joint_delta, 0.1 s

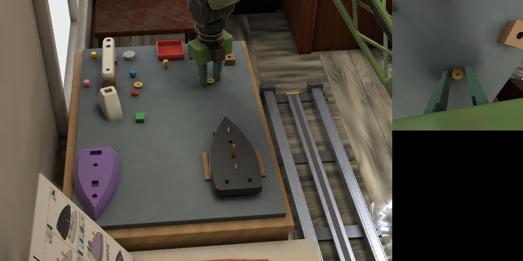R joints 9 47 94 0 39 2, 911 -137 16, 0 0 -100, -20 -98 0, 32. Torso joints 586. Base. Camera -36 906 1054, 53 -55 -65, -72 -69 0

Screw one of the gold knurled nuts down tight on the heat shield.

R500500500500500500481
